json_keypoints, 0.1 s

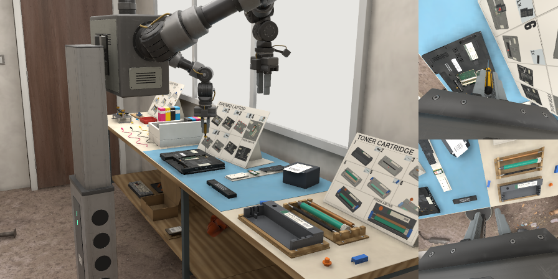R 450 -290 1242, 0 0 -100, -1 -100 0, 30. L 567 366 952, -1 -1 -100, 81 -58 0, 14. Base. Camera -498 -1609 1457, 47 85 -24, 88 -48 0
{"right": {"points": [449.5, -290.3, 1361.6, 449.7, -265.5, 1241.5, 449.5, -315.4, 1241.6]}, "left": {"points": [567.4, 367.4, 1072.4, 580.3, 356.6, 952.4, 553.1, 376.2, 952.5]}, "base": [0.0, 0.0, 0.000]}

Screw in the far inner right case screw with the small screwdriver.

{"right": {"points": [449.1, -290.5, 1361.5, 449.4, -265.7, 1241.5, 449.1, -315.6, 1241.6]}, "left": {"points": [567.1, 364.7, 1075.3, 574.8, 358.3, 955.3, 558.6, 370.0, 955.3]}}
